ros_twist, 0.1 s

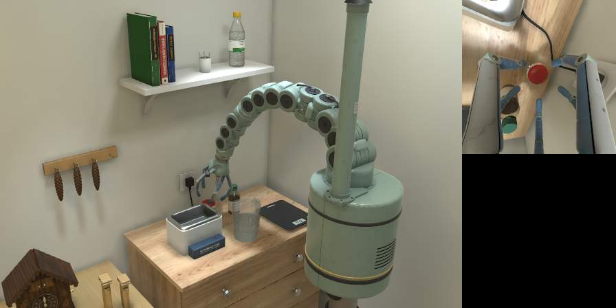R 683 85 107, 34 6 -94, 78 -57 25, 90, tips 0 -51 192, 49 -16 191, 30 42 192, -30 41 192, -48 -16 192. Camera -853 1168 1072, 73 -57 -38, -61 -79 0

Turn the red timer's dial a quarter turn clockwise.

twist: {linear: {x: 0.037, y: 0.004, z: -0.044}, angular: {x: 0.00, y: 0.00, z: 0.00}}
gripper: {position: 0.088}
thumb: {thumb_x: 0.000, thumb_y: 0.020, thumb_z: -0.001}
index: {index_x: -0.016, index_y: 0.012, index_z: -0.006}
middle: {middle_x: -0.010, middle_y: -0.009, middle_z: -0.004}
ring: {ring_x: 0.010, ring_y: -0.009, ring_z: -0.005}
little: {little_x: 0.020, little_y: 0.014, little_z: -0.003}
